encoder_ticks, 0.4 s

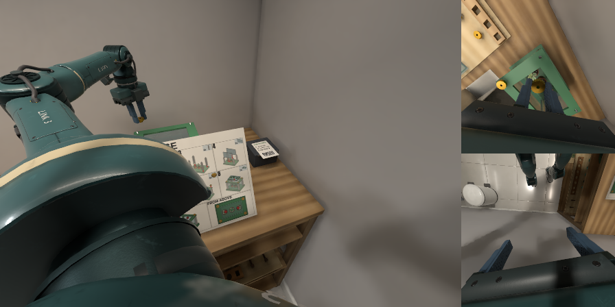R joints 131 39 -94 114 -52 97 -104, 329 -125 383, 0 0 -100, 0 100 0, 110. L joints 64 107 -65 58 -84 94 67, 174 765 232, 0 0 -100, 91 42 0, 25. Torso joints 482. Base. Head 53 38. Camera 81 68 542, 47 62 -62, 80 -61 0
3537,2493,980,3342,1456,3154,865,110,2775,3267,1309,2703,1097,3119,2815,25,482,0,0,2048,2648,2485

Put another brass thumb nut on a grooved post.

3537,2494,980,3343,1456,3154,865,110,2736,3218,1354,2557,1074,3119,3041,0,482,0,0,2048,2647,2485
